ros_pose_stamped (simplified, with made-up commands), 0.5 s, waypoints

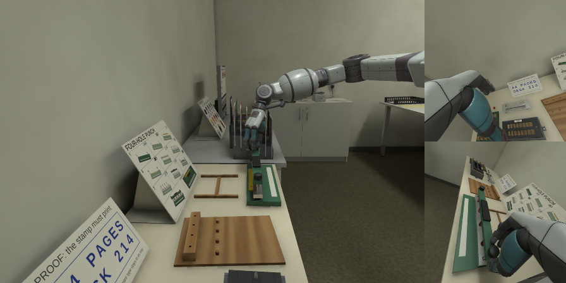R 586 -643 122, 2 0 -100, 68 73 1, 38, tips 21 29 153, 34 86 155, 9 87 155. L 725 149 590, 0 0 -100, -99 -12 0, 119, tips 22 14 152, 30 -130 154, 6 -130 154. Camera 868 541 479, -7 -96 -26, -100 8 -4
right_pose: {position: {x: 0.5857, y: -0.6433, z: 0.1222}, orientation: {x: 0.368, y: 0.930, z: 0.001, w: 0.008}}
right_gripper: {position: 0.0377}
right_thumb: {thumb_x: 0.0209, thumb_y: 0.0285, thumb_z: 0.1535}
right_index: {index_x: 0.0337, index_y: 0.0865, index_z: 0.1550}
right_middle: {middle_x: 0.0092, middle_y: 0.0868, middle_z: 0.1549}
left_pose: {position: {x: 0.7247, y: 0.1486, z: 0.5895}, orientation: {x: -0.747, y: 0.664, z: 0.001, w: 0.001}}
left_gripper: {position: 0.1190}
left_thumb: {thumb_x: 0.0215, thumb_y: 0.0136, thumb_z: 0.1519}
left_index: {index_x: 0.0299, index_y: -0.1296, index_z: 0.1536}
left_middle: {middle_x: 0.0058, middle_y: -0.1301, middle_z: 0.1545}

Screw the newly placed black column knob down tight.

right_pose: {position: {x: 0.5846, y: -0.6442, z: 0.1221}, orientation: {x: 0.344, y: 0.939, z: 0.002, w: 0.006}}
right_gripper: {position: 0.0271}
right_thumb: {thumb_x: 0.0209, thumb_y: 0.0345, thumb_z: 0.1535}
right_index: {index_x: 0.0337, index_y: 0.0803, index_z: 0.1550}
right_middle: {middle_x: 0.0092, middle_y: 0.0812, middle_z: 0.1549}
left_pose: {position: {x: 0.7241, y: 0.1488, z: 0.5896}, orientation: {x: -0.747, y: 0.664, z: 0.001, w: 0.001}}
